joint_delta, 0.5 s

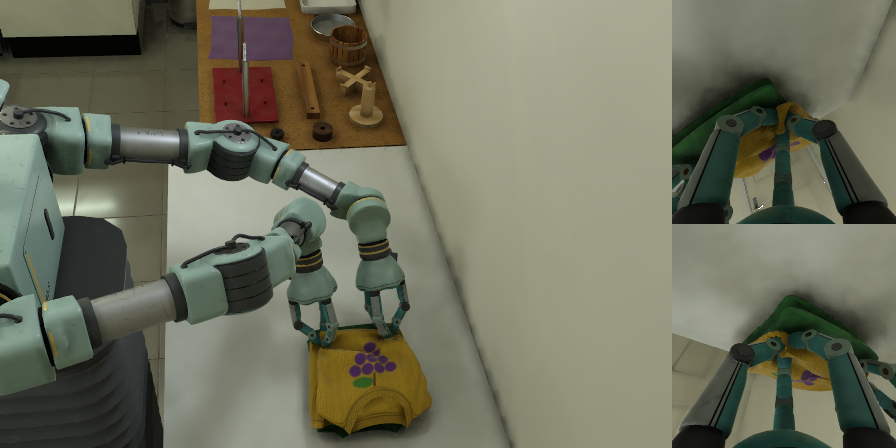R joints 90 -15 -123 58 -121 103 -144, 545 17 860, 15 -45 -88, 99 12 10, 6, tips 0 -5 146, 13 6 144, -11 7 148. L joints 77 13 -94 44 -79 60 3, 682 22 862, 17 -57 -80, 99 8 15, 5, tips 0 4 147, 12 -7 144, -10 -8 147. Torso joints 382. Base. Camera 384 -787 1995, 15 69 -71, 99 -14 6

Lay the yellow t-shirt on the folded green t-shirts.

R492493498485501498494494t500507494i490495495m515491490 L494498500489500502491495t500492493i490506494m513510490 B500500500
